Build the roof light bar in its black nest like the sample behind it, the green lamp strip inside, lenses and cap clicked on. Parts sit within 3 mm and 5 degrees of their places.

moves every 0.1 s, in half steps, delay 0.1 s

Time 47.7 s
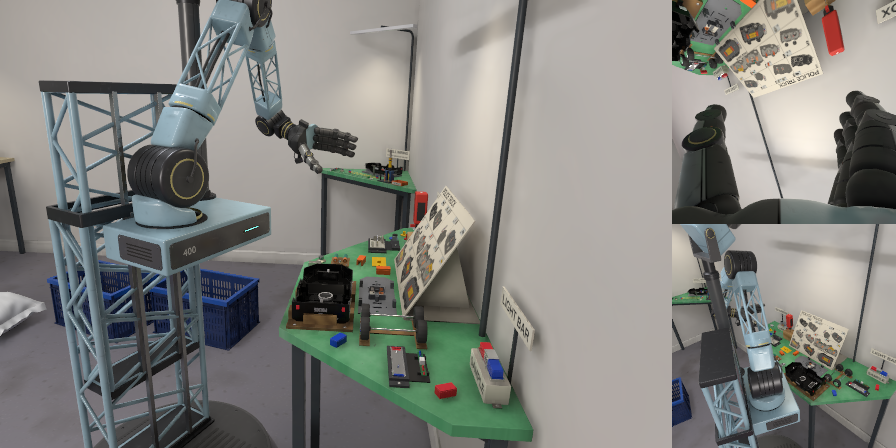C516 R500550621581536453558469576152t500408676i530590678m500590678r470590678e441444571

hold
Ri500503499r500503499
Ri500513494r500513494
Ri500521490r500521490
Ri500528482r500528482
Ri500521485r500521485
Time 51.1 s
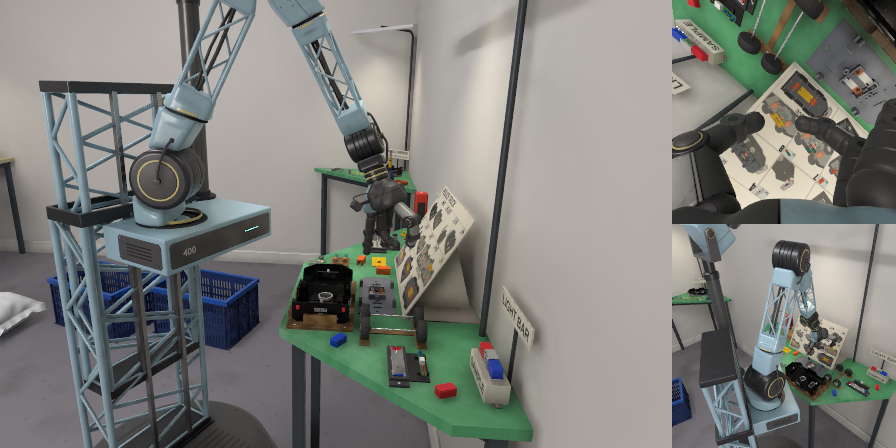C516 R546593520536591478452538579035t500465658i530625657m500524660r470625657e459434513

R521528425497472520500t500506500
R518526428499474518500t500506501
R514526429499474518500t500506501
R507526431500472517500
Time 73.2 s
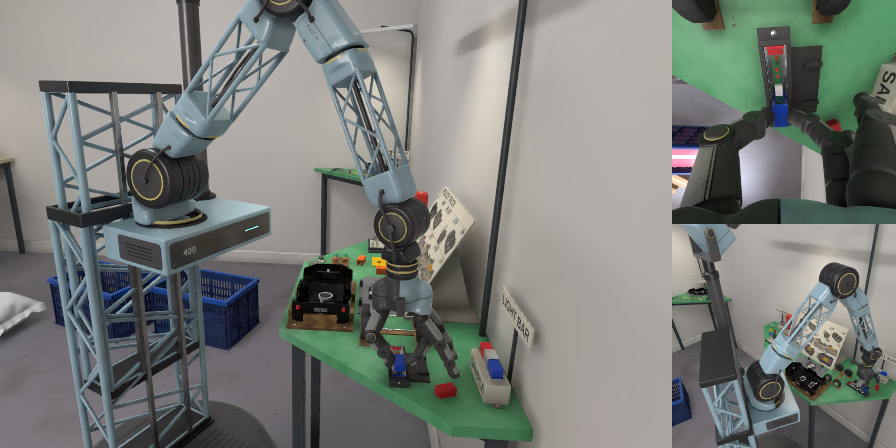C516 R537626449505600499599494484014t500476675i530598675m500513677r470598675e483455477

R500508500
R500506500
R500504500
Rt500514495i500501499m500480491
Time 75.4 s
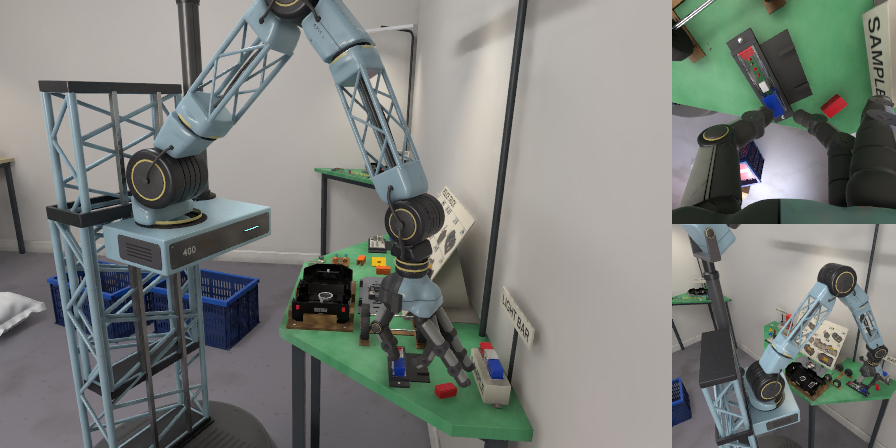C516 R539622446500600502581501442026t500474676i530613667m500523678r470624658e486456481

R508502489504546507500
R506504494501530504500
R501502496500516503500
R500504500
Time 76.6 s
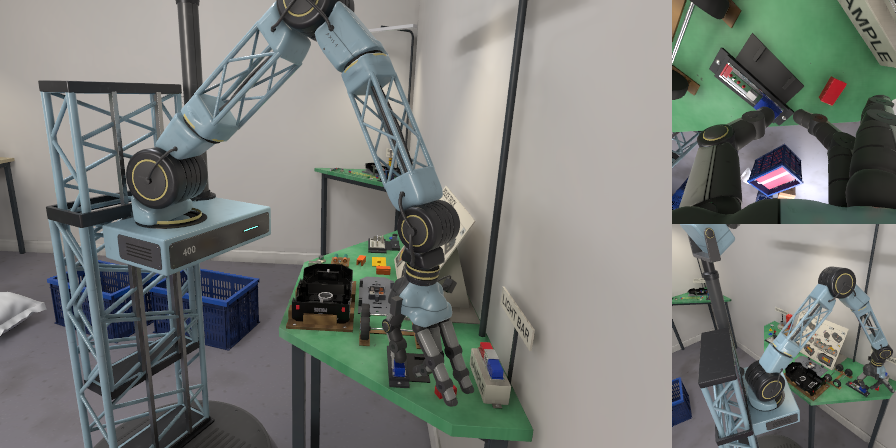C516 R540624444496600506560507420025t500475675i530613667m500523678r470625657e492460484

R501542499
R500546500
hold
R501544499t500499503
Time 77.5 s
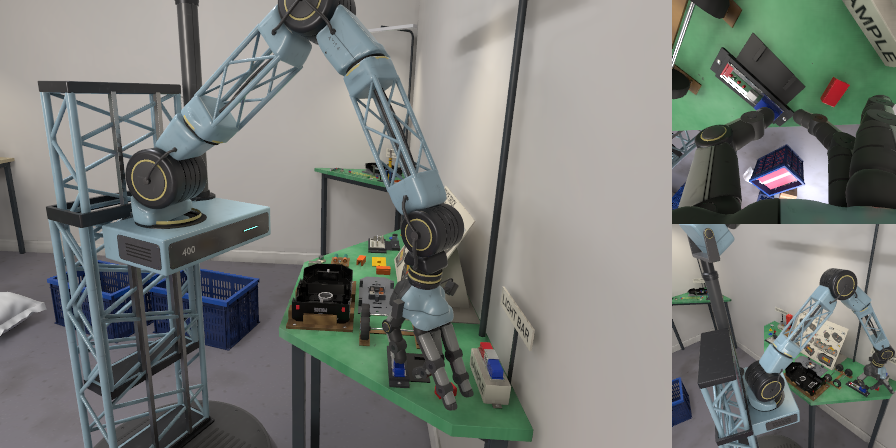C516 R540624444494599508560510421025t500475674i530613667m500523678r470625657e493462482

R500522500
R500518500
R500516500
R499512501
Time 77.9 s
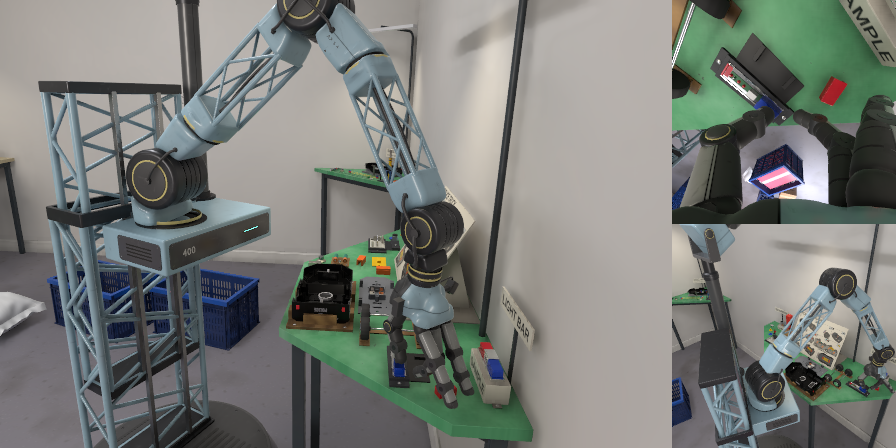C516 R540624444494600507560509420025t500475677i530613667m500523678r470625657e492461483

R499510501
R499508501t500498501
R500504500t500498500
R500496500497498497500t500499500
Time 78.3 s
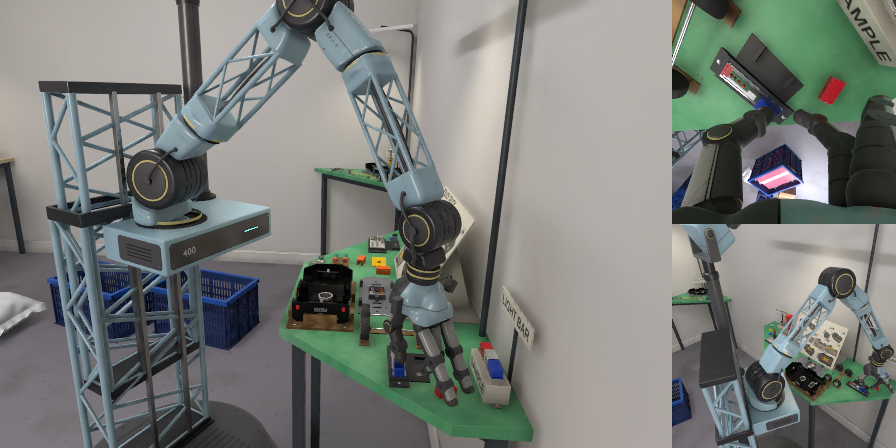C516 R540623444495600506560508420025t500475678i530613667m500523678r470625657e491460484

R500480500497494497500t500496499m500503500
R501462499499486496500t500496499m500504501
R507456496500466494500t500497498
R513460493501446496500
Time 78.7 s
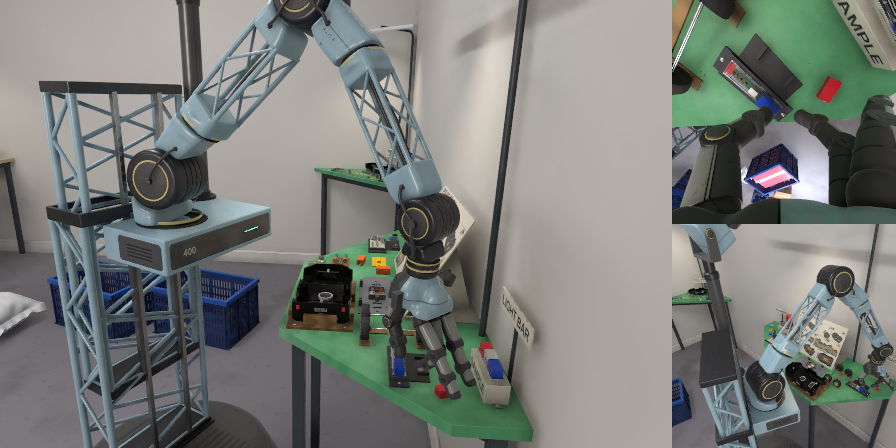C516 R540619444497600505564506423029t500472677i530613667m500525678r470624657e489457484

R516472490501432496500t500500499m500501500
R517484489501426493500
R514494489500426492500
R516498490500426492500
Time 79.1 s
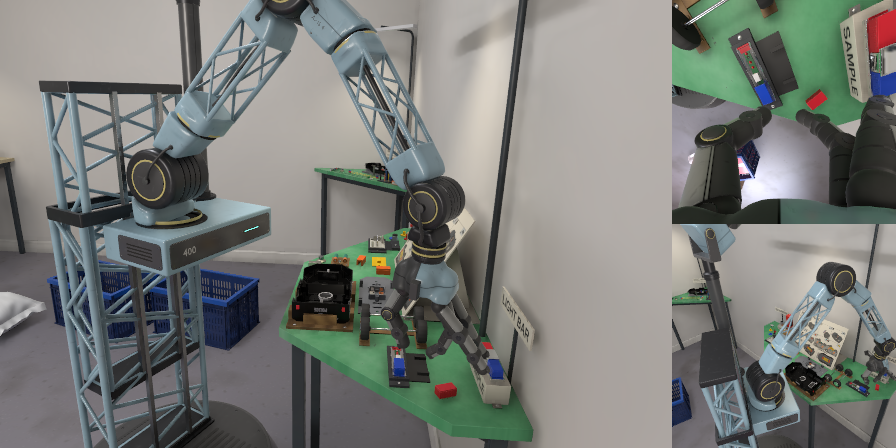C516 R543613442498600505591503459033t500471676i530613667m500527678r470625657e483454479

R516500493500426494500
R517500491500426494500
R516502490499426493500
R516500490499426493500
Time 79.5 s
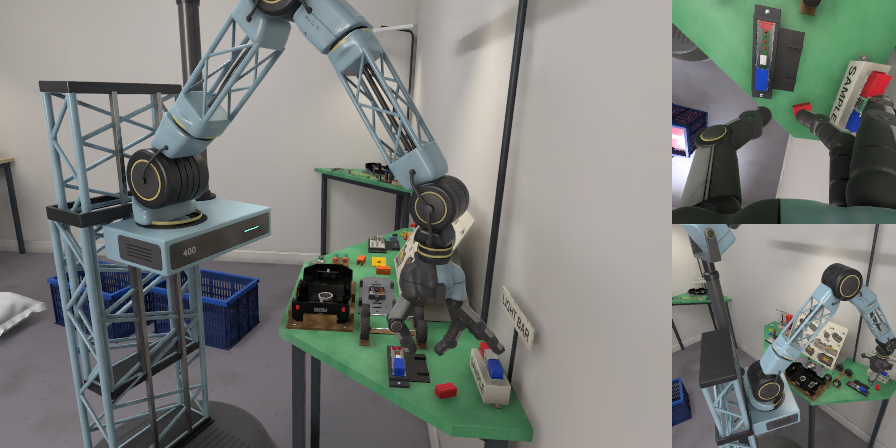C516 R547613440500600504599499511033t500471676i530613667m500527678r470625657e480455472

R516500490499426493500
R517500491499426493500
R516500490497426492500e489506466
R514500491497426492500
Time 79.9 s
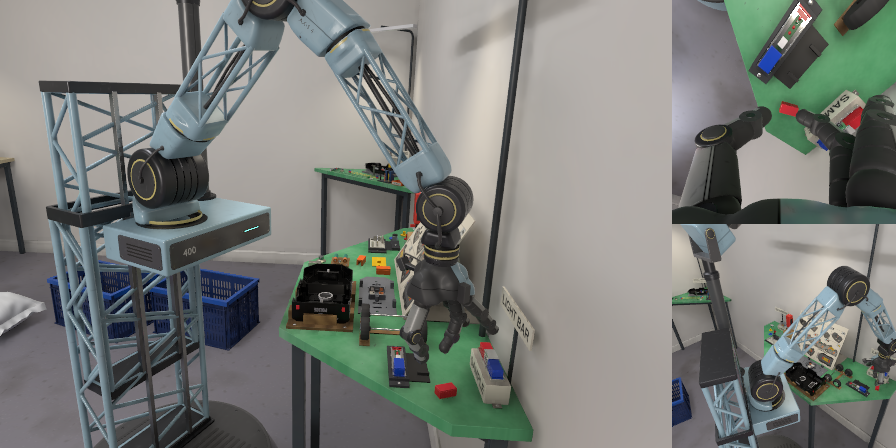C516 R550613439503600504579495561033t500471676i530613667m500527678r470625657e477456464

R516504493496426493500
R516510490496426493500
R517520491496430493500
R514530491497436494500
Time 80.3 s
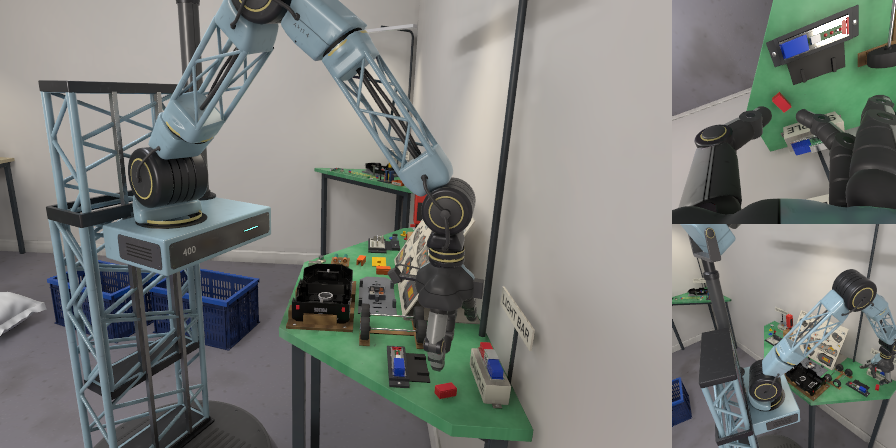C516 R554614437505600504536495593033t500471676i530613667m500527678r470625657e475458456

R510540496497454497500
R507544496497472497500
R503532500499488499500
R503516500499496499500
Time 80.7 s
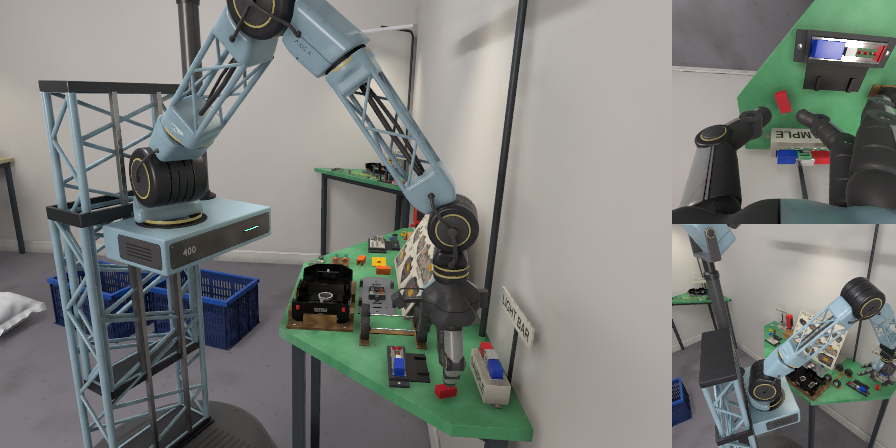C516 R556621436506600504502496600033t500471676i530613667m500527678r470625657e477464449

hold
R500502500
hold
hold
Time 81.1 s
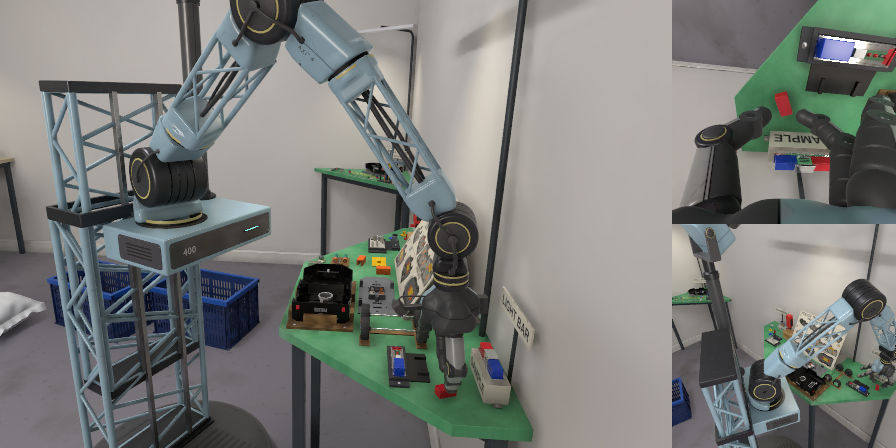C516 R556624436507600503500497600033t500471676i530613667m500527678r470625657e478466449

hold
R500512503
R500524503501502499500
R500530503
R500526500
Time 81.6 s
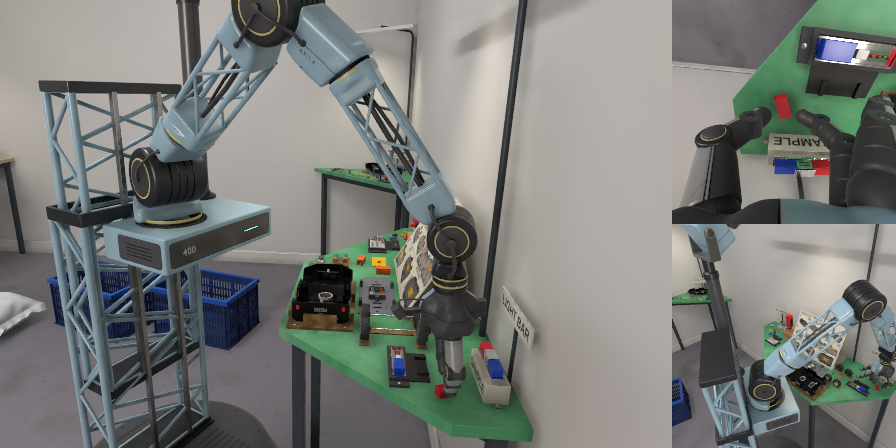C516 R556626436507600504500496600033t500471676i530613667m500527678r470625657e479467448

R500522500
R501516501
R500508500
R500506503t500502500i500512490m500498500
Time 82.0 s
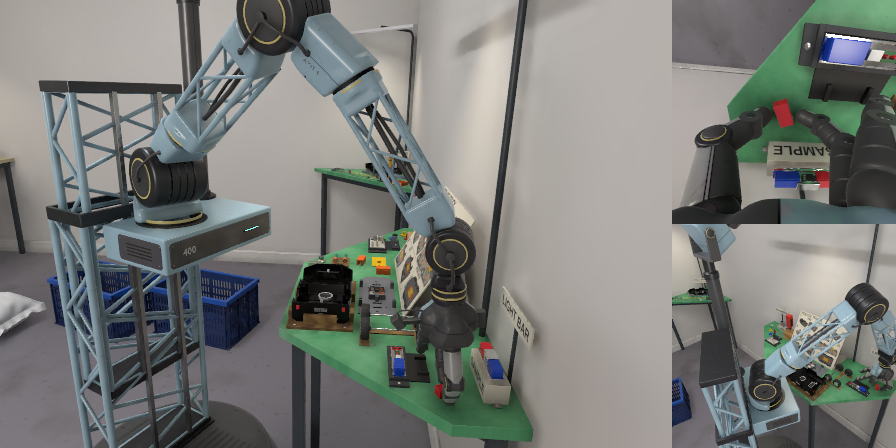C516 R556630436507600504501496600032t500471676i530613667m500527678r470625657e481470447

Rt500505500m500495500
R501506501
Rt500505500m500495500
R500506503t500505500m500495500
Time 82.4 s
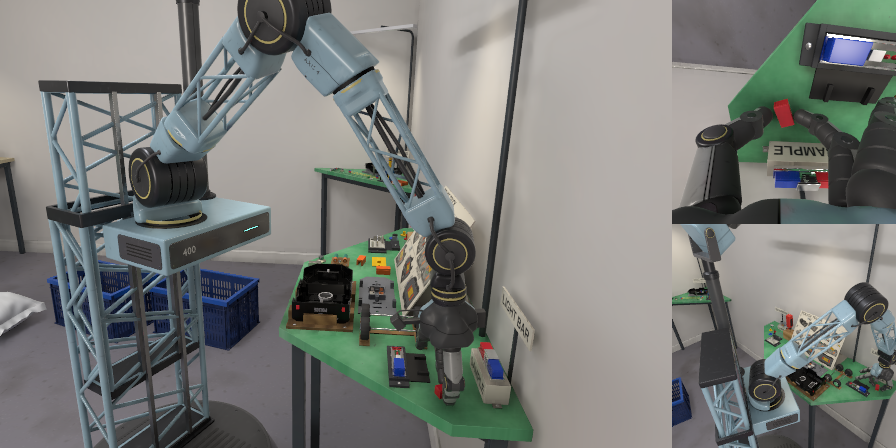C516 R556630436507600503501497600027t500473676i530621660m500523678r470625657e481470447

Rt500505500m500495500
Rt500505500m500494500
Rt500506500m500494500
Rm500494500
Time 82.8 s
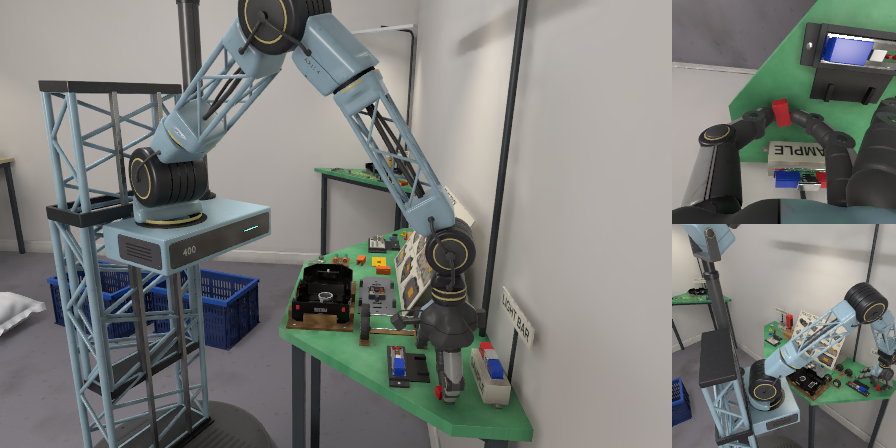C516 R556630436507600503501497600020t500475676i530622659m500518678r470625657e482470448

Rt500508497i500501499m500490496r500498502
Rt500514494i500498502m500480490r500493506
Rt500520491i500494505m500472485
Ri500491507r500492506
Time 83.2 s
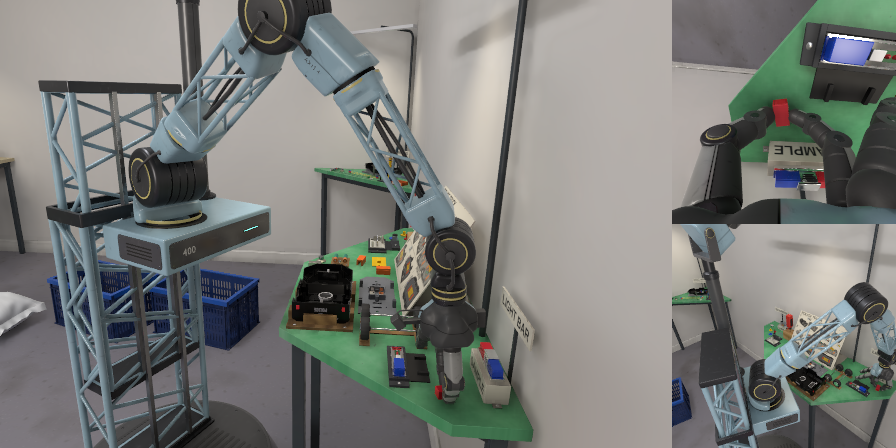C516 R556630436507600503501497600015t500476676i530621660m500515678r470623659e482470448

R500498503t500519493i500491507r500492506
R500490503i500494505r500492506
R499480501t500519493i500497502r500492505
R499472499i500498501r500492505
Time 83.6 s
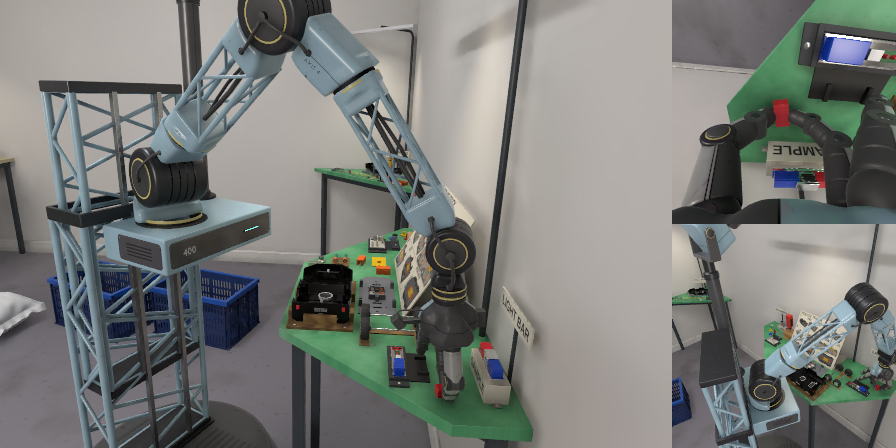C516 R556630436507600503501496600014t500477675i530610669m500515678r470613666e481469447

R499470499i500497502r500492505
R499474499i500497502r500492505
R500482500i500496502r500492505
R500490500
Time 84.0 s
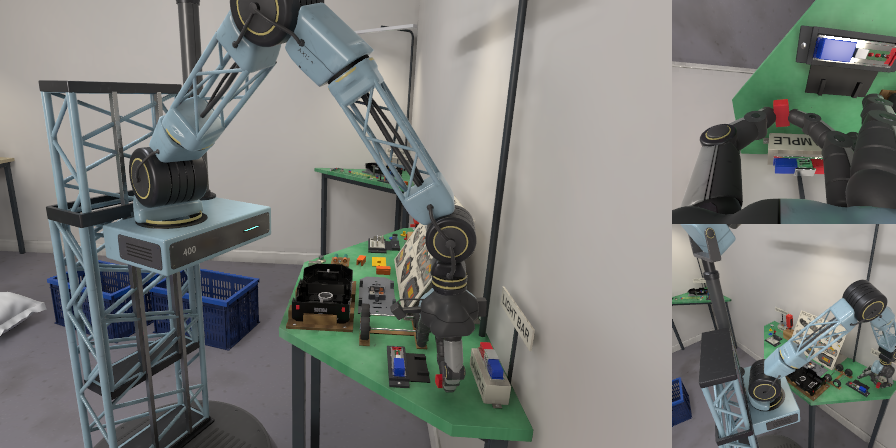C516 R556624436507600504501496600014t500478675i530607671m500515678r470604672e478466448

R500496500
Ri500496502r500499500
hold
Ri500495502
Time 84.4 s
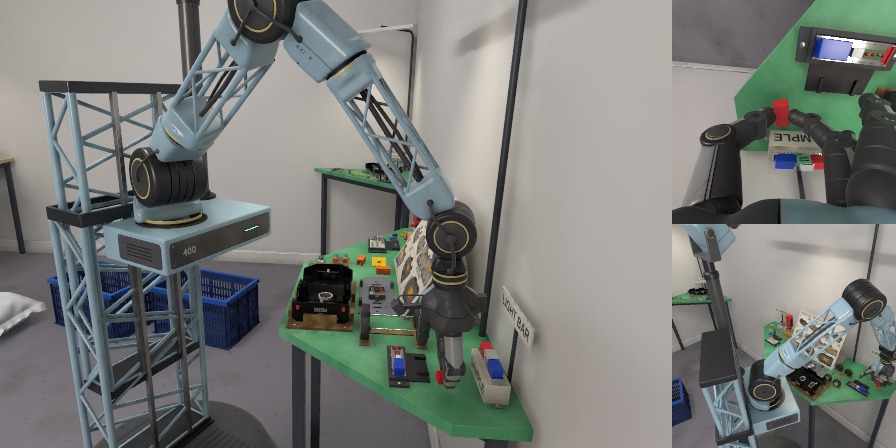C516 R556623436507600504501496600014t500478675i530603672m500515678r470598675e477465448

R499498501500502500500i500496502r500498501
R494488506500510500500
R489478514499522499500i500496502r500497501
R483480526497540497500
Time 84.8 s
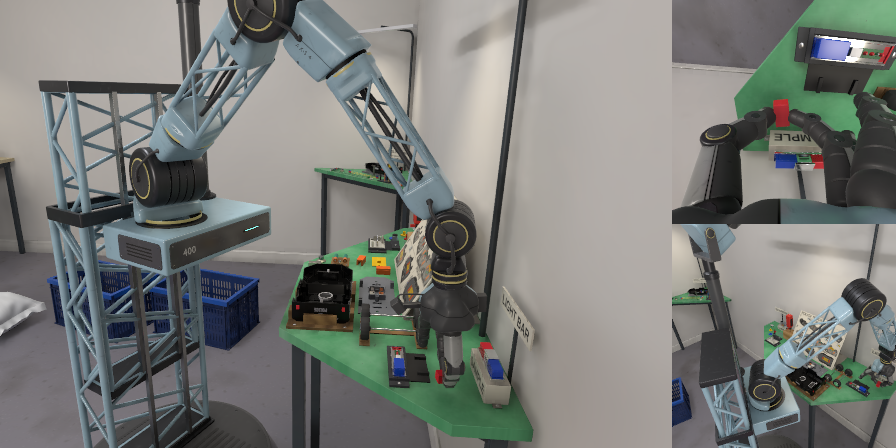C516 R556622436508600504504496600014t500478675i530598675m500515678r470597676e477464449

R479488535497556497500
R473498541500566497500
R471500544501570499500
R471500544503572500500e516476578
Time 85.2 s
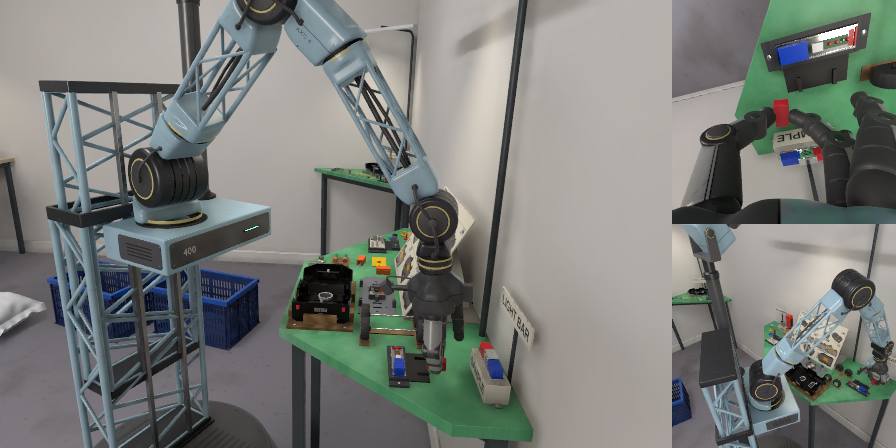C516 R552619443510599499539497592014t500478675i530595676m500515678r470595676e477457461

R472500545504572501500e516480578
R472500545503574500500
R471500544503574500500
R471500544504572499500
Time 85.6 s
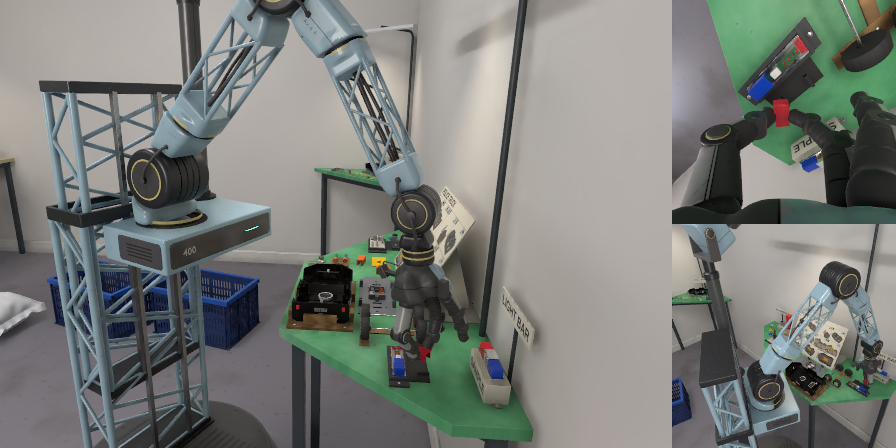C516 R546619452510599496580494560014t500478675i530595676m500515678r470595676e480453476

R472502543504572499500
R473504541503568500500
R478506540501562504500
R482516530501550504500
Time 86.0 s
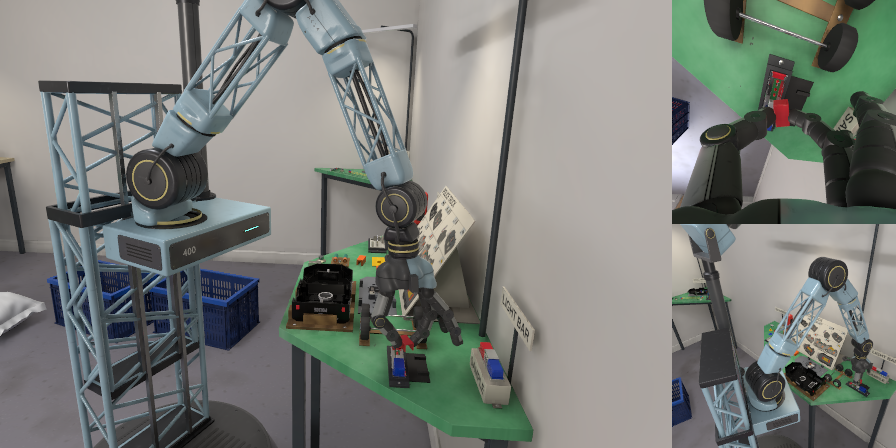C516 R540620460509599494599492512014t500478675i530595676m500515678r470595676e482450490

R486524520501536504500
R492520511500520503500
R497512506
R500506503500502500500
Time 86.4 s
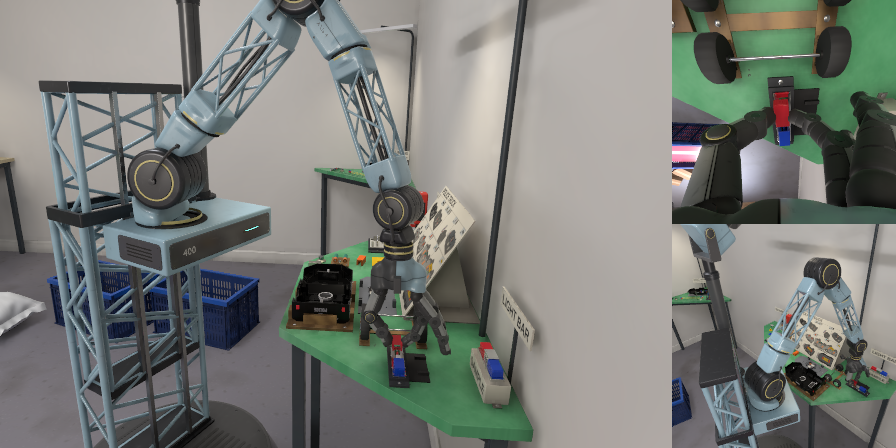C516 R537623465505600492599494484014t500478675i530595676m500515678r470595676e486452498

R500502500
hold
hold
hold
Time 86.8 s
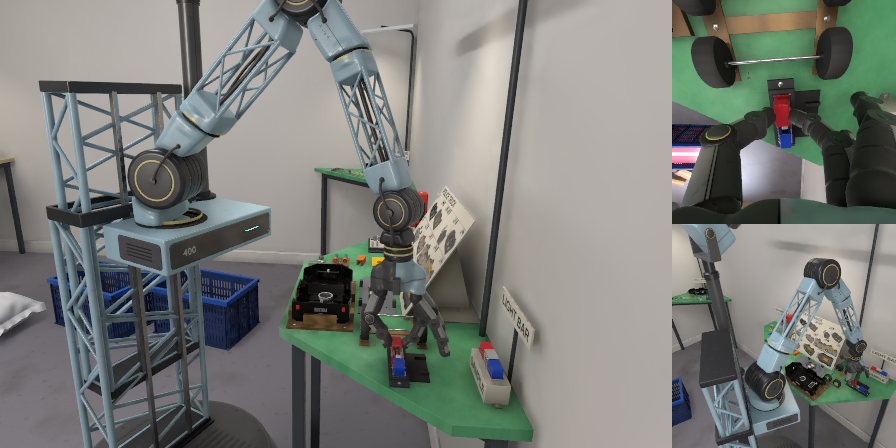C516 R537624465505600492598494483014t500478675i530595676m500515678r470595676e486453498

R501504499
R503508497497500500500
R503512497
R503512500
